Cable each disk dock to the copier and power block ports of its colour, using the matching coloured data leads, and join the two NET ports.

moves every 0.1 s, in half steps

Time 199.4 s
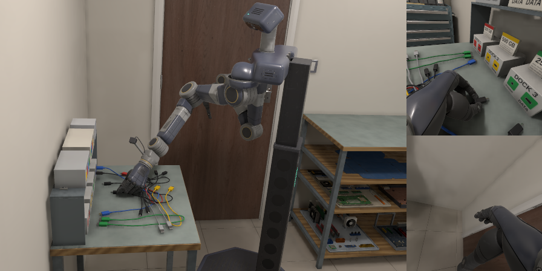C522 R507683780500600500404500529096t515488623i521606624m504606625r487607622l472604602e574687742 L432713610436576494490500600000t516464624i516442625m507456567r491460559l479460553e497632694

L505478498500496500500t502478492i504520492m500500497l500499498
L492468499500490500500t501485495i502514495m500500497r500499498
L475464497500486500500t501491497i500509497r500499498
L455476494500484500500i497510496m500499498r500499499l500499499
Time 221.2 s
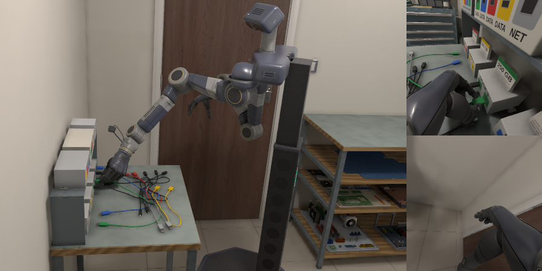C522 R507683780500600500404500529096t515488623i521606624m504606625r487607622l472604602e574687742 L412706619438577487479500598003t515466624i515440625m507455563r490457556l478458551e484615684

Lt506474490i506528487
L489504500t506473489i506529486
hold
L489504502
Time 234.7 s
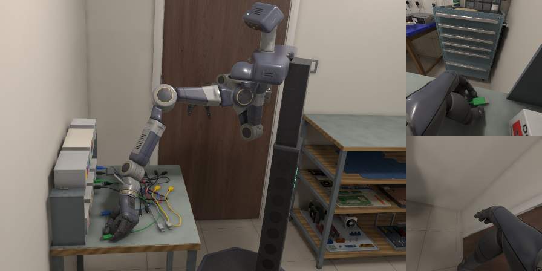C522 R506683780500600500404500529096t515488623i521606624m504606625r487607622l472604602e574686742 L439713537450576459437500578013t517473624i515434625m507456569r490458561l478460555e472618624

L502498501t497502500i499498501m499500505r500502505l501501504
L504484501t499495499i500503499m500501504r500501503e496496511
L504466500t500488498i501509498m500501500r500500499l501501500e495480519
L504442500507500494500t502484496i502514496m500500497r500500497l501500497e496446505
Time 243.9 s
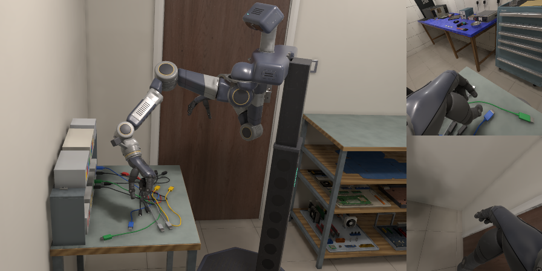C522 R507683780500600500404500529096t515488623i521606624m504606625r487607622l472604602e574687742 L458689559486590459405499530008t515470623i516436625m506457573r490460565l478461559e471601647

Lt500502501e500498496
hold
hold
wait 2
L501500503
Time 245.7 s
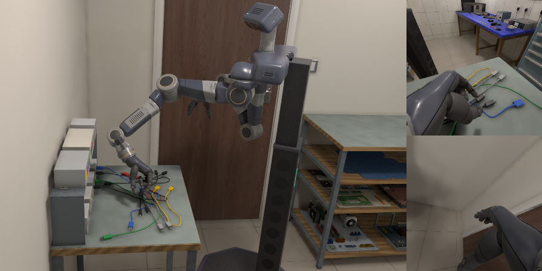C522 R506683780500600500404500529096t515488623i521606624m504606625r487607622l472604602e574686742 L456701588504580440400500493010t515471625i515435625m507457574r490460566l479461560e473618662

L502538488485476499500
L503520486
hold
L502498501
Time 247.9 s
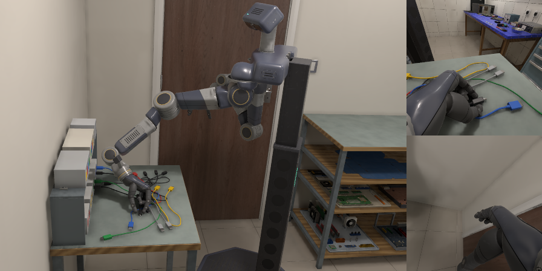C522 R506683780500600500404500529096t515488623i521606624m504606625r487607622l472604602e574687742 L457713578509576436401500485006t515469624i515440626m506457575r490460566l478461559e473632647

Lt500495500i501505500
Lt499495500
Lt499494500i500504500
Lt499496499i500503499
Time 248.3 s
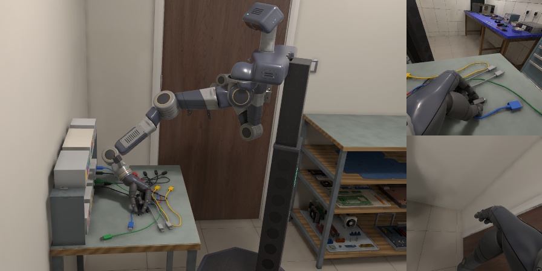C522 R506683780500600500404500529096t515488623i521606624m504606625r487607622l472604602e574687742 L457713578509576436401499485002t516467625i516443626m506457575r490460566l478461559e473632647

Lt499490497i501508497m500500498r500500499l501500499
Lt500486496i502513496m500500497r500500497l501500497
Lt500486496m500500497
Lm500500497r500500497
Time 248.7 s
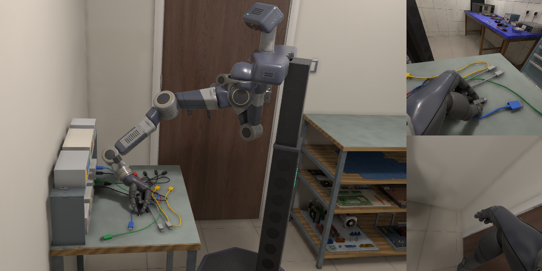C522 R506683780500600500404500529096t515488623i521606624m504606625r487607622l472604602e574687742 L457713578509576436401499485001t516467625i516444626m506457571r490460563l479461557e473632647

Lm500500497r500500497l501499498
Lm500500497l501499498
Lm500500497r500500497l500499498
hold
Lt500484495i502514495m500500497r500499497l500500498
L504498501t501477492i504520492m500500497
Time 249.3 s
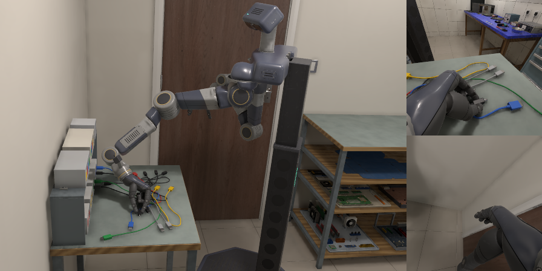C522 R506683780500600500404500529096t515488623i521606624m504606625r487607622l472604602e574687742 L457713578509576436401499485001t516467625i516445626m507456566r490460559l479460553e473632647

L503492503t501475491i504522490m500500497l500499498
L503484503500514500500t501478492i504519492m500499497r499499498
L502476501500528500500t501485495i503514495
L500470500500534500500t501487496i502512496r500499499l500499499
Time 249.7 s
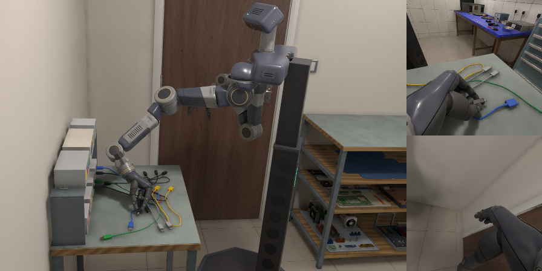C522 R506683780500600500404500529096t515488623i521606624m504606625r487607622l472604602e574687742 L457710578501577436400499499001t515466625i517444626m507455563r490459557l478459552e473628654

L500466496500536500500r500498499
L496464488500536500500
L491464479498534499500
L488468470498534499500e503476520
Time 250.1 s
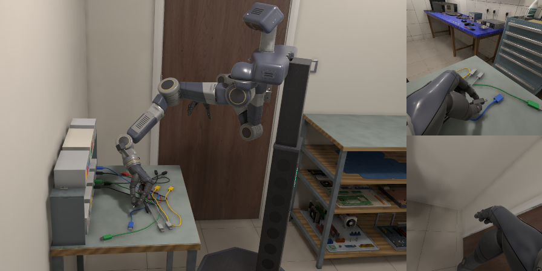C522 R506683780500600500404500529096t515488623i521606624m504606625r487607622l472604602e574687742 L454702575483576438403500526001t515466625i516444626m507455563r490457556l478458551e475622665

L485476460500536500500
L483486453500536500500
L484492451500534500500t501486496i502514495
L484498451500534500500t501487496i502513495
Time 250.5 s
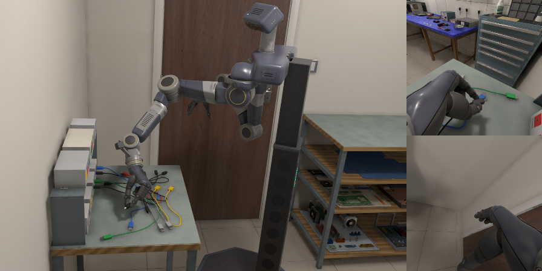C522 R506683780500600500404500529096t515488623i521606624m504606625r487607622l472604602e574687742 L449700565467577445414500551001t515466625i516444626m507455563r490457556l478458551e474619665

L482500451499536502500
L482502451497536501500t501486496i502513495
L481504454498536499500t501484495i503515495
L477508458500536500500t501486496i502513496
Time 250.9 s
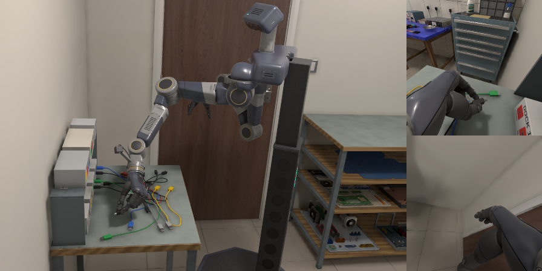C522 R506683780500600500404500529096t515488623i521606624m504606625r487607622l472604602e574687742 L444701555453577456431500573001t515466625i516444626m507455563r490457556l478458551e473620659

L472512460500534500500i502513495
L470516466500534500500t501484495i502516494
L467518475499536502500t501481494i503517493
L468514482499536502500t502479492i504519492
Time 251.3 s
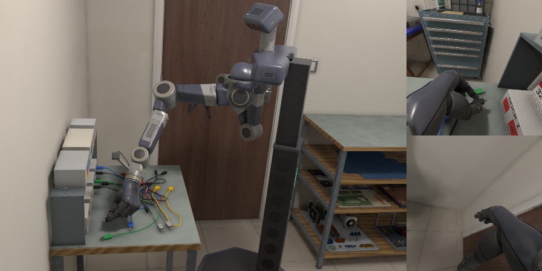C522 R506683780500600500404500529096t515488623i521606624m504606625r487607622l472604602e574687742 L436705549443576470454500589001t515466625i516444626m507455563r490457556l478458551e471622650

L469510484500536500500t501481493i503517493
L473506486500536500500t501484494i500514494
L479502488500534500500t504483494i495515493
L484500492500522500500t508484495i500514494
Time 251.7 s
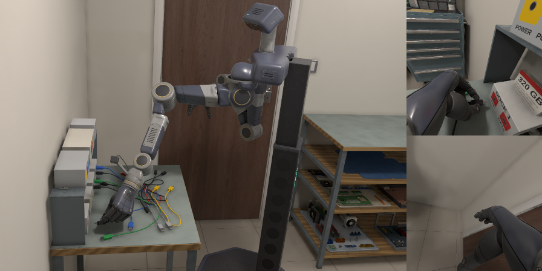C522 R506683780500600500404500529096t515488623i521606624m504606625r487607622l472604602e574687742 L430706546438577485478501598000t511466624i517445626m507455563r490457556l478458551e470621640

L488498493499512502500t508487497i501511497
hold
Lt504486496
Lt501487496i501513495
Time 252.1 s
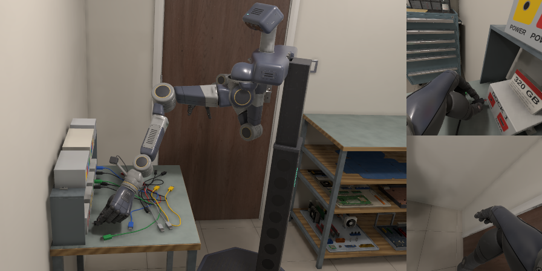C522 R506683780500600500404500529096t515488623i521606624m504606625r487607622l472604602e574687742 L428706546437576487481501598001t516466625i517443627m507455563r490457556l478458551e470621637

L502498501
L500498500502502501500
L494498500502508501500i502511496
L487498500502512501500
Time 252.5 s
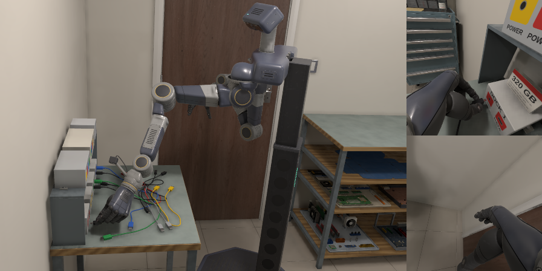C522 R506683780500600500404500529096t515488623i521606624m504606625r487607622l472604602e574687742 L427706546436576491485500599001t515466625i516444626m507455563r490457556l478458551e470620636

L488500498
L492498499500502500500t501488496
hold
L497496501t501487496i502512496
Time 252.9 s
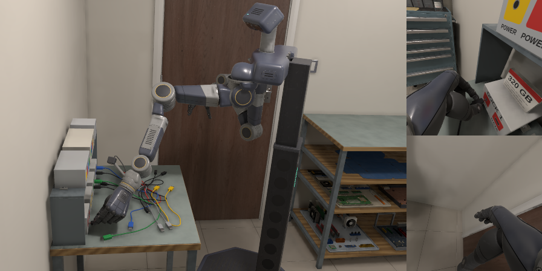C522 R506683780500600500404500529096t515488623i521606624m504606625r487607622l472604602e574687742 L425706545436576492487499599002t515466625i516444626m507455563r490457556l478458551e470619634

L496500500i501511496
Li502512496
L494500500t502485495i502513495
L491498501t503483495i503515495
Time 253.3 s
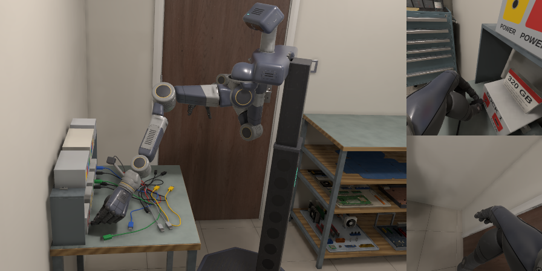C522 R507683780500600500404500529096t515488623i521606624m504606625r487607622l472604602e574687742 L425706545436577492487500599001t514466625i516444626m507455563r490457556l478458551e470620633

Lt504481494i503517494
Lt504479493i503518493
Lt504478492i503521491
hold
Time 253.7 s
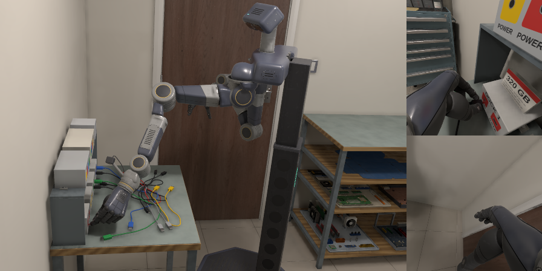C522 R506683780500600500404500529096t515488623i521606624m504606625r487607622l472604602e574687742 L424706545436577492487499599001t514465625i516444626m507455563r490457556l478458551e470620633

hold
Lt505478492
L504498501t506485496i499513495
L508498501t507489497i498509496
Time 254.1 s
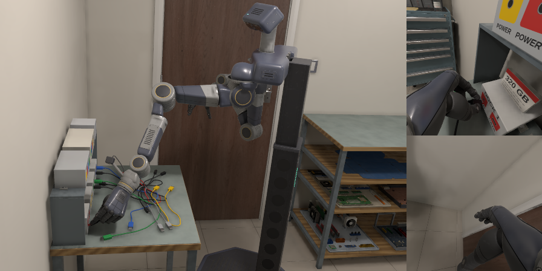C522 R506683780500600500404500529096t515488623i521606624m504606625r487607622l472604602e574687742 L424706546436576492487499599001t512466625i518445626m507455563r490457556l478458551e470620634

L513498500t508489497
L516498502t506487497i501510497
L516498502t503488497
L510498502
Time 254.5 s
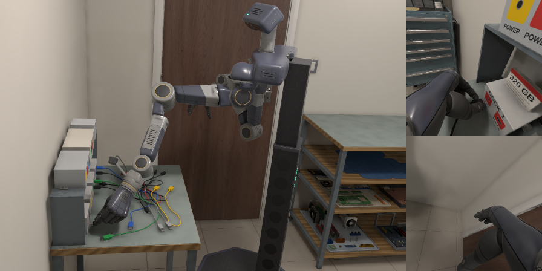C522 R506683780500600500404500529096t515488623i521606624m504606625r487607622l472604602e574687742 L427706546436576492487499599001t517465625i516443627m507455563r490457556l478458551e470620634

hold
hold
L511500506500498500500
L522502510500492500500t500490497
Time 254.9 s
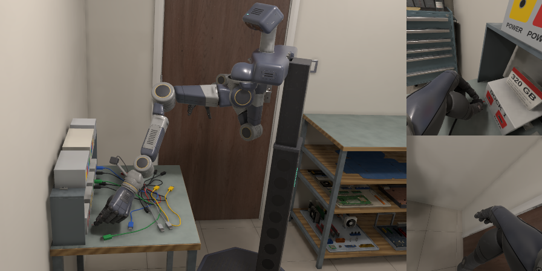C522 R506683780500600500404500529096t515488623i521606624m504606625r487607622l472604602e574687742 L428707546436576491486499599001t517465625i516443627m507455563r490457556l478458551e470620635

L531504516500480500500
L533506521500470500500i502511496m500500501r500500501
L528514521500466500500l500501501
L524524517500466500500
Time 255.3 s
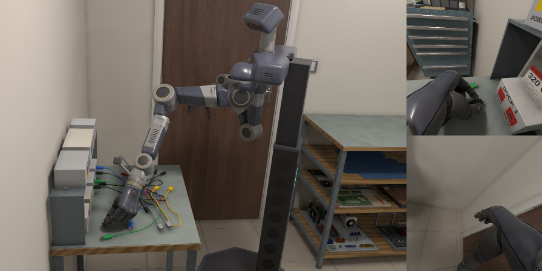C522 R506683780500600500404500529096t515488623i521606624m504606625r487607622l472604602e574687742 L435710550440576477464499593001t515466625i516443626m507455564r490457557l478459552e471624646

L512524513500470500500
L504518508500478500500t501491497i501510497m500500501
L501510503500488500500r500501501
Lt502488497i502510497l501500500
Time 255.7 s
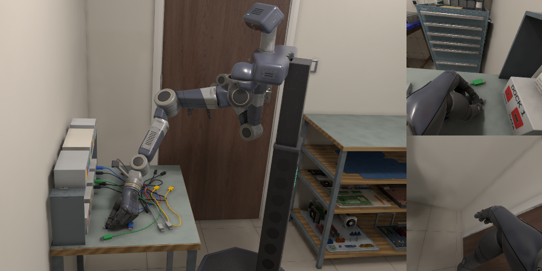C522 R507683780500600500404500529096t515488623i521606624m504606625r487607622l472604602e574687742 L436713551443576469451499587001t515466625i516444626m507455565r490458557l478459552e473631651

Lt502487496i502512496m500500499r500500499
Lt502485495i502513495
Lt502484495i502515494l500499499
Lt501490497i501509497
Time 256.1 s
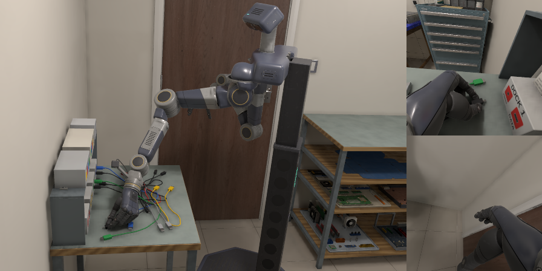C522 R506683780500600500404500529096t515488623i521606624m504606625r487607622l472604602e574687742 L436713551443576469451499587001t515466625i516444626m507455564r490457557l478459552e473631651

Lt500498500i501501500r500500501l500500501
Lt500501500i500498500m500500501l500501501
Lt500503500i500497500
L500502500t500504500i500497500
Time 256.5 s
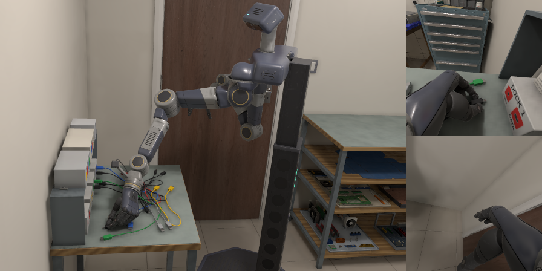C522 R506683780500600500404500529096t515488623i521606624m504606625r487607622l472604602e574687742 L436713551444576469451499587004t515467625i516441626m507455565r490458557l478459552e473631650

Lt500507500i499493500m500500501r500501501l501500501
Lt500509500i499493499m500502504r500502503
Lt499509500m500501503r500501503l501503503
Lm500502505l500502505
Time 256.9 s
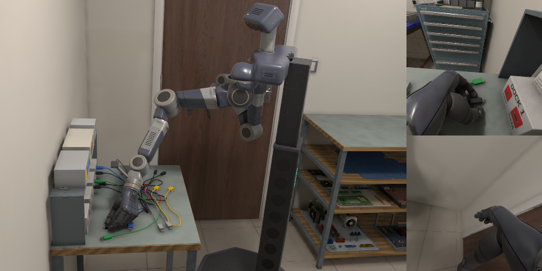C522 R506683780500600500404500529096t515488623i521606624m504606625r487607622l472604602e574687742 L435713551443576469451499587012t516474624i516436625m507457568r490459560l479461554e473631650

Li499497500m500501504r500500502
L504494500t499501500i499498500m499500506r500501506l500500504
L504484500t499494499i500503499m499499503r500501505
L509472503t501487498i502510498m500499499r500500501l501499499
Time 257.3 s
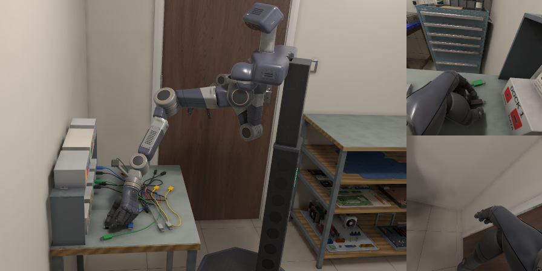C522 R506683780500600500404500529096t515488623i521606624m504606625r487607622l472604602e574687742 L436711551443577469451499587011t515473624i515435625m506457573r490460565l478461559e472629650

L523466513t501483496i502515496m500500497r500500497l501499497
L532468518t500501501i500498501m500500502r500500501l500500501
L532476518t499507502i498493502m500500502l500500502
L523484513r500500502l500500502
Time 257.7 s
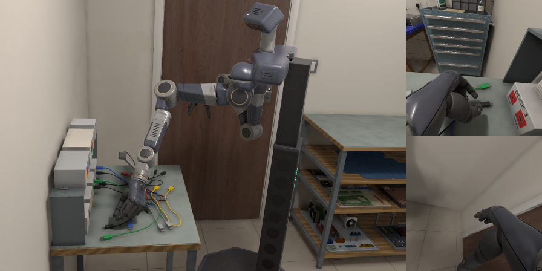C522 R506683780500600500404500529096t515488623i521606624m504606625r487607622l472604602e574687742 L441706554443576469451499587005t515467624i516439625m506457573r490460565l479461559e472623655

L511492506m500499501r500500501l500500501
hold
L502498501i500499500m500500501
hold
hold
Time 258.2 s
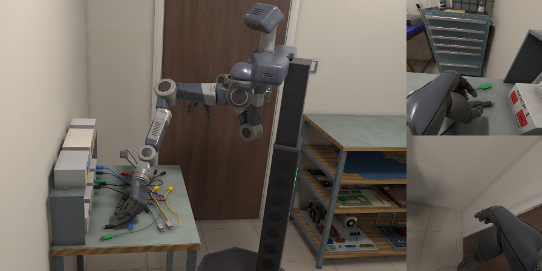C522 R506683780500600500404500529096t515488623i521606624m504606625r487607622l472604602e574687742 L443705555443577469451499587010t515471625i515435625m506456575r490460566l478461560e472621656

L490506492500510500500t500496499i500502500
L478516484498520499500t501492498i501506499m500500498r500500499l501500499
L479526482498520499500t500496499i500502499m500500499r499500500l501500500
L484532486500518500500t500501500i500499500
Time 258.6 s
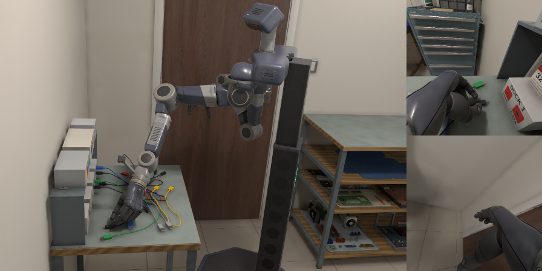C522 R506683780500600500404500529096t515488623i521606624m504606625r487607622l472604602e574687742 L438709552440577476463500593003t515466623i516439624m506457573r490460566l479461559e472625651

L492530493500512500500m500500501
L499522497t500503501
L500510500
hold
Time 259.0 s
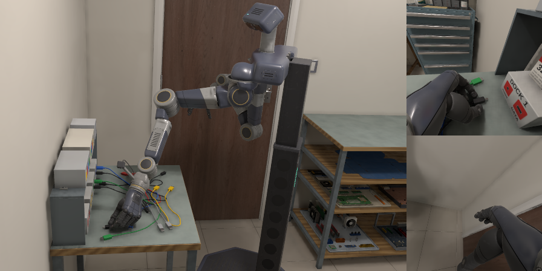C522 R507683780500600500404500529096t515488623i521606624m504606625r487607622l472604602e574687742 L437713551440577478466500594007t516469624i516437625m506456574r490460566l479461560e472630649

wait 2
Lt499496500i500503500
hold
Lt499495500i500504500
Lt499495500i500504500
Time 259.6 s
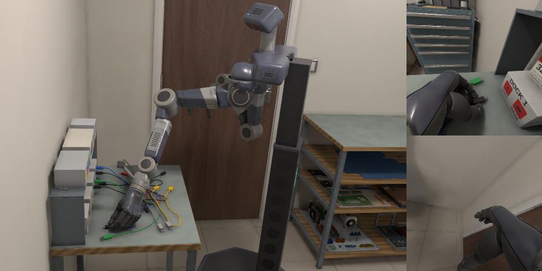C522 R507683780500600500404500529096t515488623i521606624m504606625r487607622l472604602e574687742 L437713552440577478466500594004t516467625i516439625m506456574r490460566l479461560e472630649

Lt499495500
Lt499494499
Lt499496498
Lt500492497i501507498m500500498r500500498l500500499
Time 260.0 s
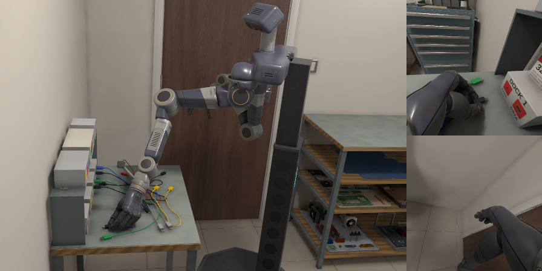C522 R507683780500600500404500529096t515488623i521606624m504606625r487607622l472604602e574687742 L437713552439577478466500594001t516465625i516441626m506456574r490460566l479461560e472630649

Lt500489496i502510496m500500497r501500497l500500497
Lm500500497l501500497
Lm500500497r500500497
Lm500500497r500500497l501499497
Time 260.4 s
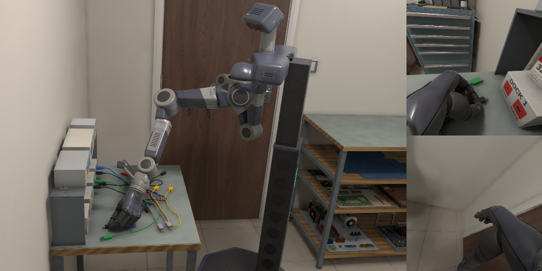C522 R506683780500600500404500529096t515488623i521606624m504606625r487607622l472604602e574687742 L437713551440577478466500594000t516464624i516442625m507456570r490460563l479461556e472630649

Lm500500497
Lm500500497r500500497
Lm500500497r500500497l500500498
L504496500t500484495i502514495m500500497l500500498
L506488500500500500500t501479492i503519492m500500497r500499498
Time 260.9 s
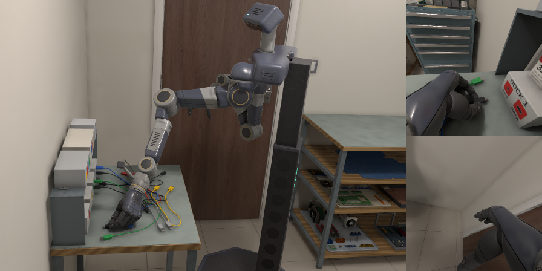C522 R506683780500600500404500529096t515488623i521606624m504606625r487607622l472604602e574687742 L437713551440577478466500594000t516464624i516442625m507456566r491460559l479460553e472630649

L503474497500504500500t501482494i502517494m500500497l500499499
L498462493500508500500t501489497i502511497r499499498l500499499
L486466486500508500500t501491497i501509497m500499498l500499499
L468482482500508500500r499499499l500499499
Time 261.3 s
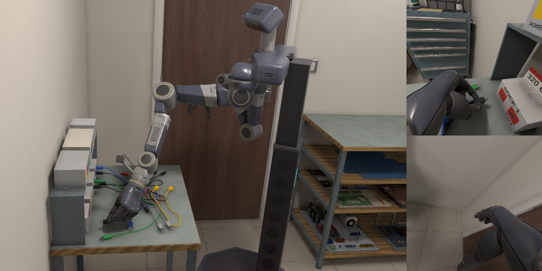C522 R506683780500600500404500529096t515488623i521606624m504606625r487607622l472604602e574687742 L436707550439577481471500596000t515464624i516442625m507456563r490459557l479459552e471622646

L461494484499508502500r500498499
L468498488
L481498493500502500500
hold
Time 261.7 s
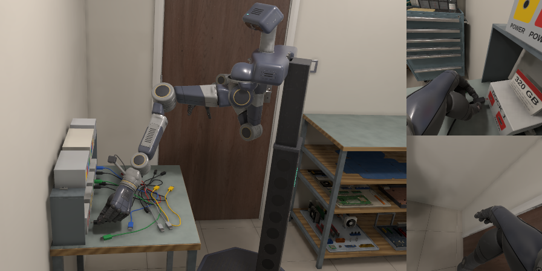C522 R506683780500600500404500529096t515488623i521606624m504606625r487607622l472604602e574687742 L428706547438577484475500597001t515464624i516442625m507455563r490458556l478458551e470622641

hold
hold
hold
L496500500
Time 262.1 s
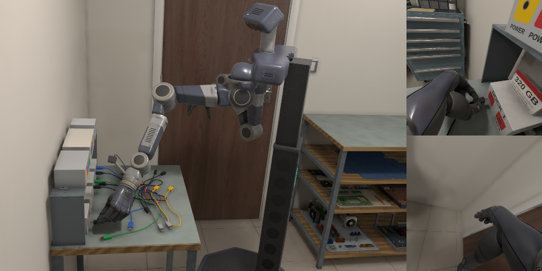C522 R506683780500600500404500529096t515488623i521606624m504606625r487607622l472604602e574687742 L428706547438577484475500597001t515464624i516442625m507455563r490458556l478458551e470622641

L489500500500502500500
L492498499t501491498i501508498
L494498498
L496498499
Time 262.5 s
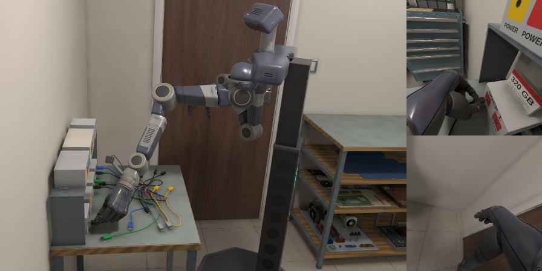C522 R506683780500600500404500529096t515488623i521606624m504606625r487607622l472604602e574687742 L426707547438577484475500597001t515464625i516441626m507455563r490458556l478458551e470622639

L497496501t502492497
L497498501t502491497i501510496
L496500500t502490497i502512496
L494500500t502488496i502513495
